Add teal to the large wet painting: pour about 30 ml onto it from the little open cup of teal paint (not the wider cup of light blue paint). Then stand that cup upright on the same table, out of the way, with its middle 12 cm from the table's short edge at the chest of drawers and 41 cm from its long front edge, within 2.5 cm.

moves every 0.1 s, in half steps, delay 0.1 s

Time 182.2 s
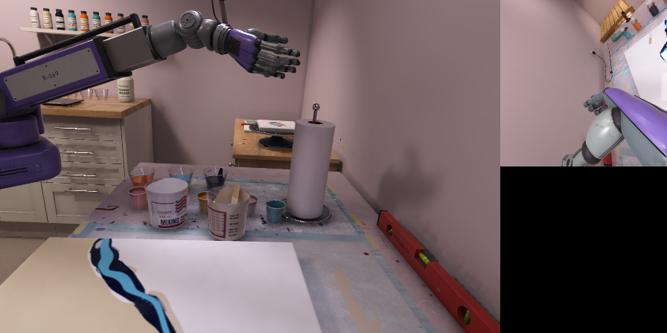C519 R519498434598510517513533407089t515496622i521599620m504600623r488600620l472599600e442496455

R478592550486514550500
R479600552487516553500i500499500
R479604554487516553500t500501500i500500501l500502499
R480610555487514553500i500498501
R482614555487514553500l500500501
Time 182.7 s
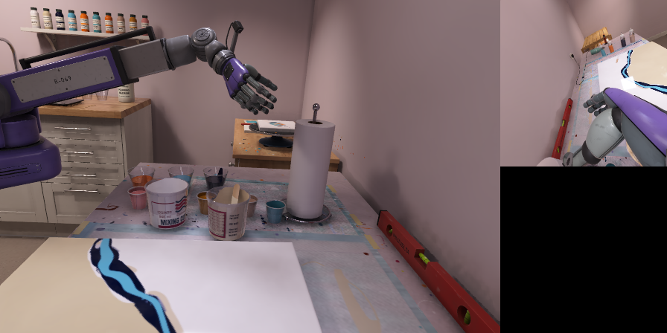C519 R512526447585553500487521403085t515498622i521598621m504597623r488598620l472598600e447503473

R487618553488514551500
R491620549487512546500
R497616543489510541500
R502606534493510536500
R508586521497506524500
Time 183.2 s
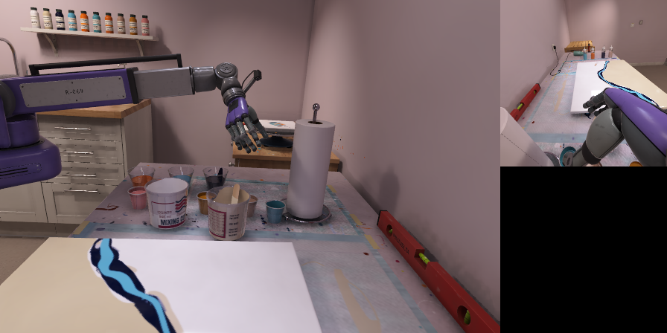C519 R510555457560578486472504404084t515498622i521596621m504597623r488598620l472596601e458518486

R514562509498504514500
R510534501
R504514499
hold
hold
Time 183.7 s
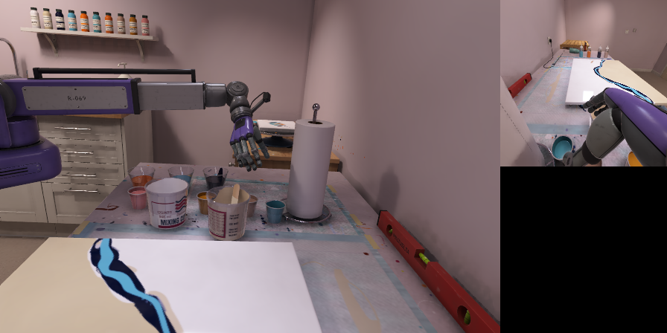C519 R512567459553583483469500405084t515498622i521596621m504597623r488598620l472596601e466529490

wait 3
R498496499
hold
hold
R501498498
R513504494t500501500i500499500r500498500l500499501
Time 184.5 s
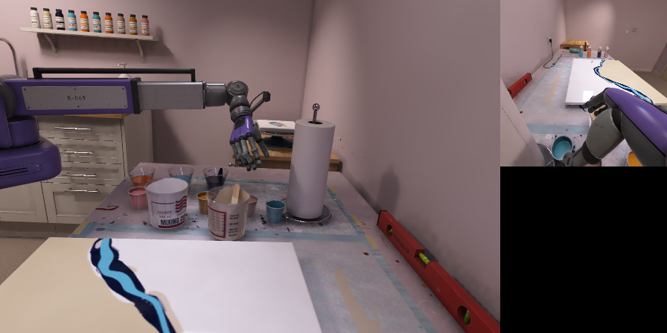C519 R512567459553583483469500405084t515498622i521596621m504597623r488598620l472596601e466528490

R526512490t500508501i500496501m500498500
R538530487t500501500i500499500m500499500r500499500
R541544484t500505500m500498500r500499500
R535558484t500513500i500495501m500495500
R523564488t500499500i500499500m500499500
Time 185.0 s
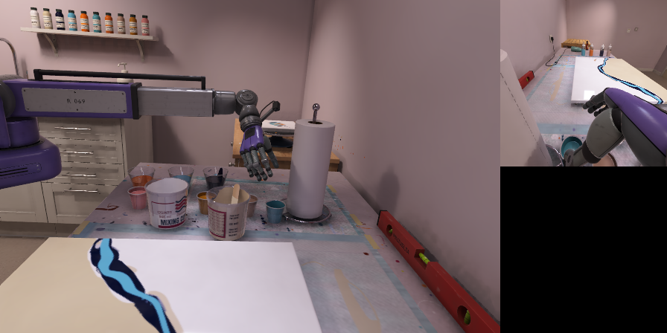C519 R521576455553583483469500405075t515505622i521594622m504595623r488596620l472595602e475536487

R514572494i500501500
R508570496t500491499
R503566497
R501562498
R500554500
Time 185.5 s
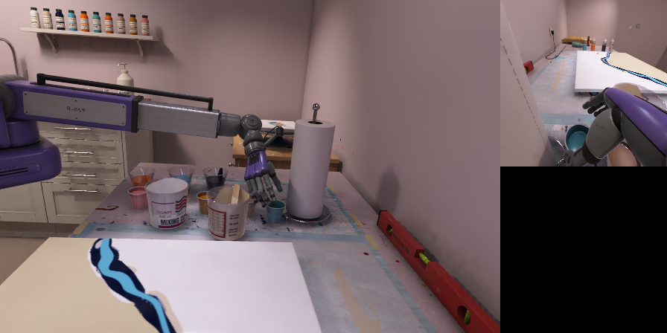C519 R523595454553583483469500405080t515500622i521595622m504595623r488595620l472595602e478552487

R499542502
R497528501
R498518499
hold
R498502499
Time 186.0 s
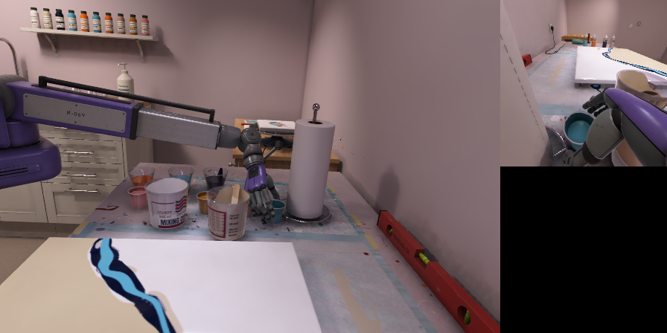C519 R523602454553583483469500405080t515500622i521595622m504595623r488595620l472595602e478559487

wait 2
Rt500502500i500498500m500498500r500499500l500499501
R500500500t500505500i500495501m500495500r500496500l501496502
Ri500497501r500496500
Rt500504500i500497501m500495500r500496500l500496502
Rt500503500i500495501m500495500r500496500l500496502
Rt500503500i500496500m500495500r500496500l500496501
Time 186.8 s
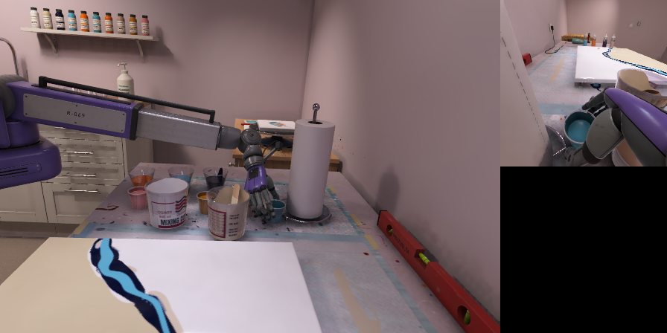C519 R523603454553583483469500405070t515505622i521591622m504589623r488591620l472590604e478559487

Rt500503500i500495500m500495500r500496500l500496501
Rt500503500i500496500m500495500r500496500l500497501
Rt500503500i500496500m500495500r500496500l500501500
Rt500503500i500495500m500495500r500495500l500501500
Rt500503500i500495500m500495500r500496500l500497501
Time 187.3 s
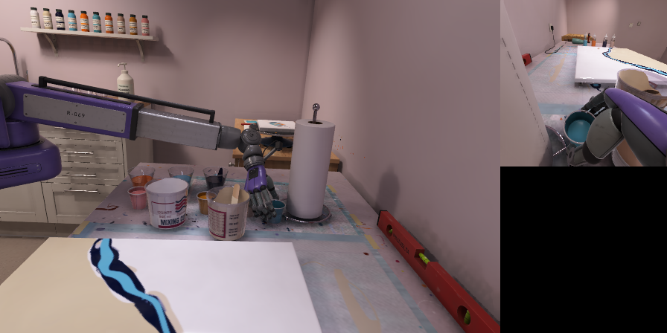C519 R523603454553583483469500405058t515510622i521584623m504582623r488585620l472587605e478559487

Rt500503500i500495500m500495500r500495500
Rt500504500i500495500m500495500r500495500l500496501
Rt500504500i500495500m500495500r500495500l500495501
Rt500499500i500501500m500495500r500495500
R498496499t500504500i500499500m500499500r500493500l500495501
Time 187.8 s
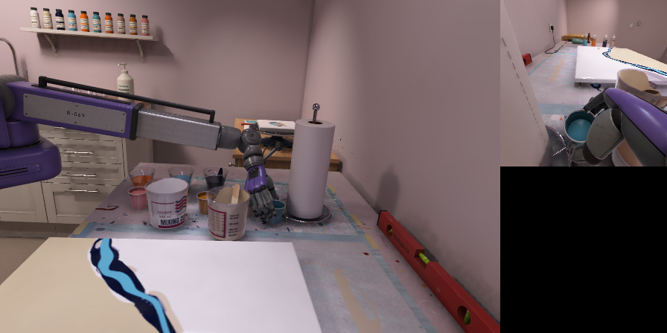C519 R523603454553583483469500405049t515512622i521577623m504575623r488578620l472581606e478559487

R498486499t500509499i500497500m500499499l501493501
R498470499t500515498i500493500m500498499
R498448499t500513498
R497426495500498500500t501513498i500491499m500493499r500498500l500497500
R493410483500496500500l500497500
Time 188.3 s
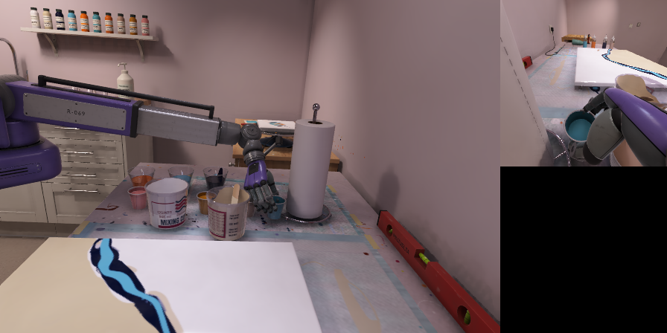C519 R523595454553583483470500405047t515515622i521577623m504576623r488571620l473574608e477550486

R487404469500496500500
R478410445500494500500t501514498
R472424424500492500500
R468442410500494500500
R466458401498496499500
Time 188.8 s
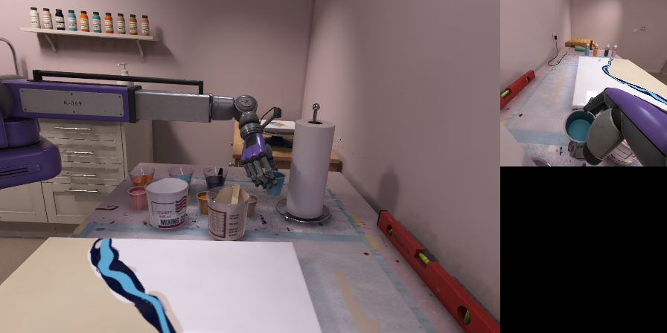C519 R518573441553584487475500403045t515514622i521575623m504574623r488570620l473571608e470532471

R464476396498498499500
R462490395
R458502396500498500500
R453510397
R452518401498498499500
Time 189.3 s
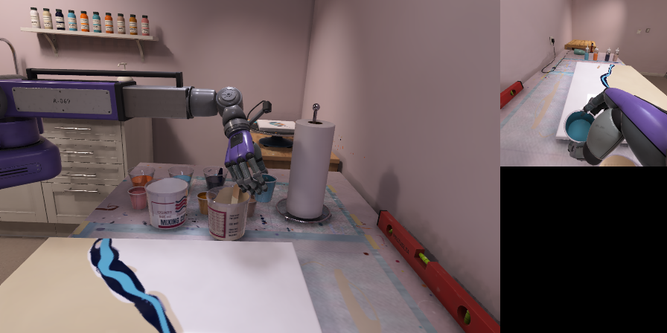C519 R509569413553584488478500403045t515514622i521575623m504574623r488570620l473571608e459530448

R450522400498498499500
R449526402498496499500
R448528406
R446530407500498500500
R448528412500496500500
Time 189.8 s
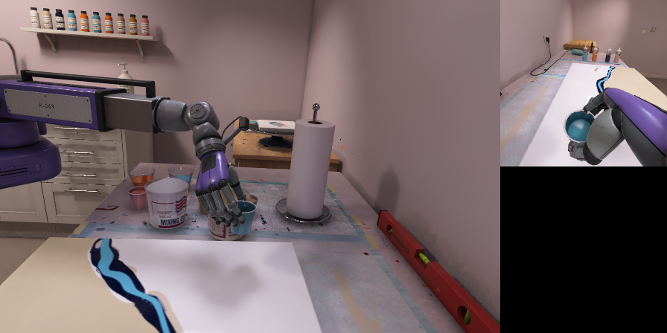C519 R496576387554584489481500402045t515514622i521575623m504574623r488570620l473571608e446537426

R455526423
R461522437498498499500t502514498i499495500m500495499
R471516453
R482510471500500500500
R492504487
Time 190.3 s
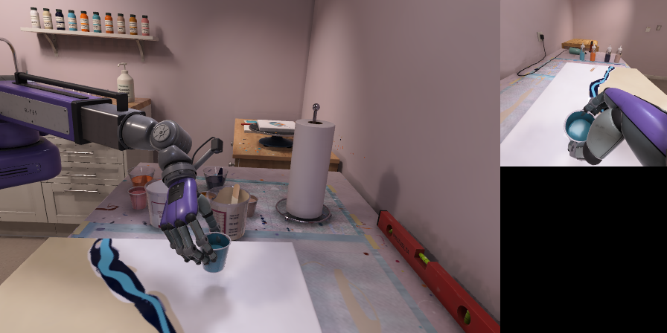C519 R486583370554583491483500401046t516514622i521576623m504574623r488570620l473571608e438542413

hold
hold
hold
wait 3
R499500502
hold
